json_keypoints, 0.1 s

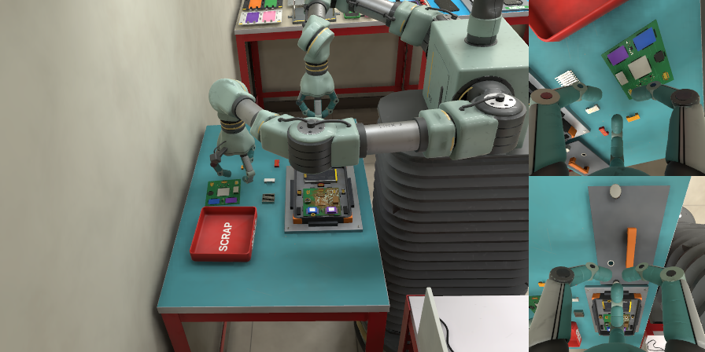R 390 -123 95, 0 0 -100, -87 49 0, 17, tips 0 -16 133, 14 9 133, -14 9 132. L 599 67 48, 0 0 -100, 100 7 0, 46, tips 0 31 133, 27 -15 132, -27 -15 132. Base. Camera 403 1055 825, 10 -78 -62, -99 -6 -9
{"right": {"points": [390.1, -122.7, 215.1, 405.9, -131.7, 95.1, 373.8, -113.5, 95.2], "thumb": [0.0, -16.4, 132.9], "index": [14.1, 8.6, 132.7], "middle": [-14.1, 8.5, 132.4]}, "left": {"points": [598.6, 67.0, 168.2, 631.6, 69.3, 48.3, 566.2, 64.8, 48.1], "thumb": [0.0, 30.6, 132.7], "index": [26.7, -15.3, 132.2], "middle": [-27.0, -15.1, 132.4]}, "base": [0.0, 0.0, 0.000]}

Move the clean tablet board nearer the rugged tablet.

{"right": {"points": [390.0, -122.5, 215.2, 405.7, -131.5, 95.2, 373.7, -113.4, 95.3], "thumb": [0.0, -16.3, 132.9], "index": [14.8, 8.5, 132.6], "middle": [-14.6, 9.0, 132.0]}, "left": {"points": [600.9, 70.6, 159.9, 633.9, 72.9, 40.0, 568.7, 68.4, 39.8], "thumb": [0.0, 31.6, 132.7], "index": [26.3, -15.5, 132.6], "middle": [-26.8, -14.9, 132.3]}, "base": [0.1, 0.1, 0.000]}
